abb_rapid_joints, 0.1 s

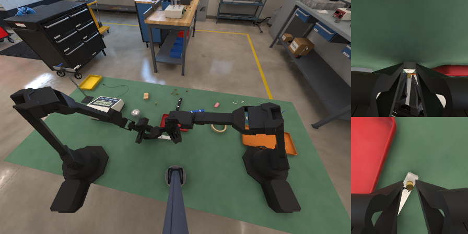R joints 73 36 74 -1 71 -37, 210 10 882, 2 -1 -100, -93 -36 -1, 21. L joints 45 16 139 108 44 -152, 223 116 865, -12 -82 -56, 99 -16 2, 19. Head 0 55. Camera -88 0 1508, 57 0 -82, 0 -100 0
T_ROB_R: MoveAbsJ [73.2,35.5,74.3,-1.3,70.8,-37.4], vmax, fine, tool0;
T_ROB_R: g_MoveTo 20.8;
T_ROB_L: MoveAbsJ [45.0,15.7,139.3,107.6,44.2,-152.0], vmax, fine, tool0;
T_ROB_L: g_MoveTo 19.3;
Set_head [0.0,55.0];

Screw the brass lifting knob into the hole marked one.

T_ROB_R: MoveAbsJ [73.2,35.5,74.3,-1.3,70.8,-63.5], vmax, fine, tool0;
T_ROB_L: g_MoveTo 14.6;
